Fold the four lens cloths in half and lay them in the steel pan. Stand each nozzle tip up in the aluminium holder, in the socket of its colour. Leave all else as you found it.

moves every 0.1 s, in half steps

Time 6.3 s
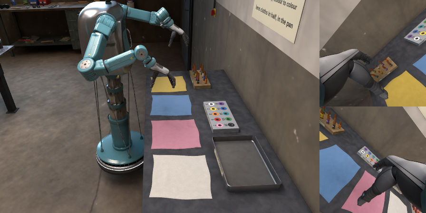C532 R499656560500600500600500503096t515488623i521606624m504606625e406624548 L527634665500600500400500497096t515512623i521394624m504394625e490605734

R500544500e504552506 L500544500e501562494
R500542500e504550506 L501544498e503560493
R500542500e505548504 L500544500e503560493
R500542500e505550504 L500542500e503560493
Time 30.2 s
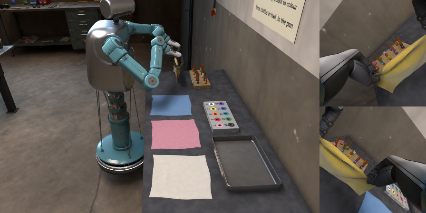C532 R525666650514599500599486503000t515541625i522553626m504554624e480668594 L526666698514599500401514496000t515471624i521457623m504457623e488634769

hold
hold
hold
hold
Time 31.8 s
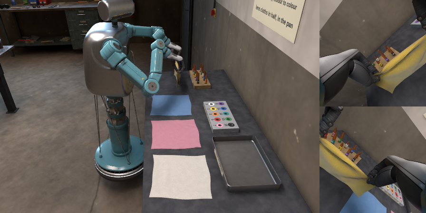C532 R526666630514599500599486503000t515541625i522553626m504554624e481668577 L527666678514599500401514496000t515471624i521457623m504457623e488634751

B500455500
B500451500
B500447500
B500443500
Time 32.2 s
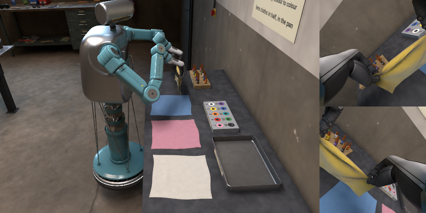C532 R526666608514599500599486503000t515541625i522553626m504554624e482668555 L528666655514599500401514496000t515471624i521457623m504457623e489634730

B501440500
B501437500
B501435500
B500432500
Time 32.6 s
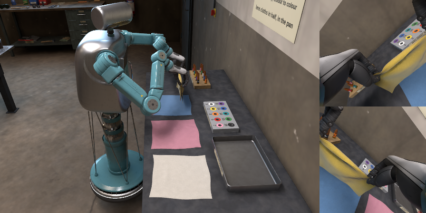C532 R528666579514599500599486503000t515541625i522553626m504554624e483668527 L529666627514599500401514496000t515471624i521457623m504457623e490634702

B500430500
B500429500
B501429500
B501428500
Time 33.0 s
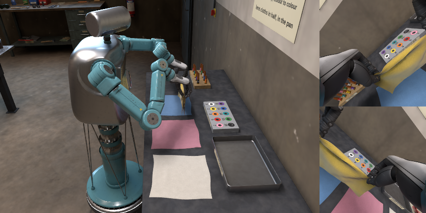C532 R529666547514599500599486503000t515541625i522553626m504554624e484668496 L530666595514599500401514496000t515471624i521457623m504457623e491634670

B501428500
B500428500
B500429500
B501430500
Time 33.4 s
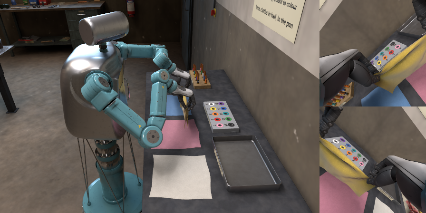C532 R530666515514599500599486503000t515541625i522553626m504554624e485668463 L531666563514599500401514496000t515471624i521457623m504457623e492634638

B501432500
B500433500
B500435500
B501438500
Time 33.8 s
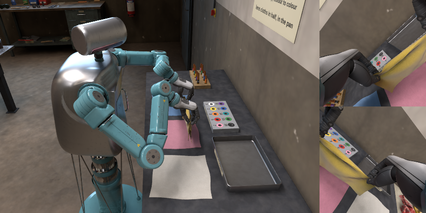C532 R531666485514599500599486503000t515541625i522553626m504554624e486668433 L532666533514599501401514496000t515471624i521457623m504457623e493634608

B501442500
B500445500
B500449500
B500453500
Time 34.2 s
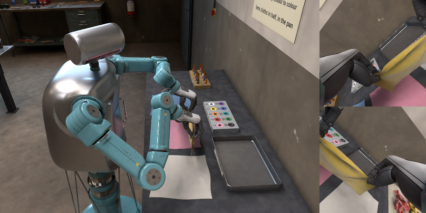C532 R531666461514599501599486503000t515541625i522553626m504554624e487668408 L533666509514599501401514496000t515471624i521457623m504457623e494634583

B501457500
B501461500
B500466500
B500472500
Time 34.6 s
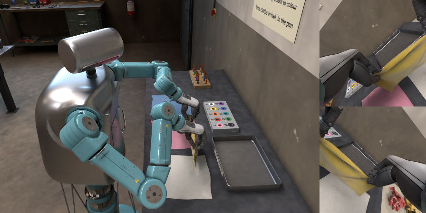C532 R532666444514599501599486503000t515541625i522553626m504554624e488668391 L534666492514599501401514496000t515471624i521457623m504457623e495634565

B500477500
B500482500
B500487500
B500492500
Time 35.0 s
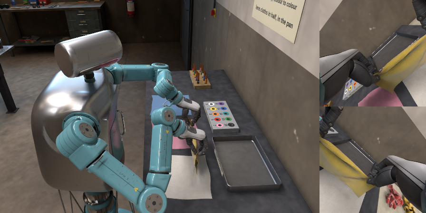C532 R532666437514599501599486503000t515541625i522553626m504554624e488668382 L534666485514599501401514496000t515471624i521457623m504457623e495634557

hold
hold
hold
hold
